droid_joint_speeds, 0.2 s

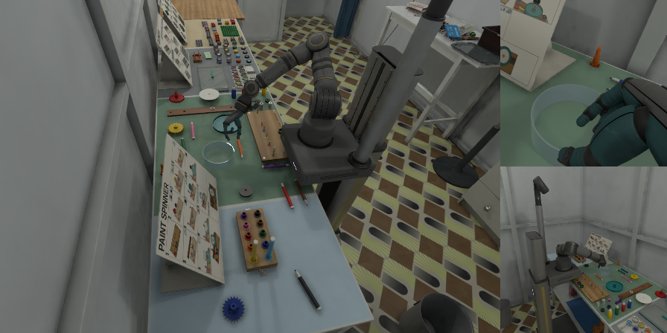R joints 107 64 71 128 -27 24 -21, 388 -88 94, -4 53 -85, 100 7 -1, 17, tips 12 19 105, 13 60 105, 6 37 62. Torso joints 572. Base. Camera 525 754 858, -17 -65 -74, -98 20 5

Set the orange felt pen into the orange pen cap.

[0.48, 0.19, -0.12, -0.05, -0.22, 0.14, -0.22, 0.79, 0.000, 0.000, 0.000, 0.000, 0.000, 0.000, 0.000, 0.000, 0.000, 0.001, 0.000, 0.000, 0.00]
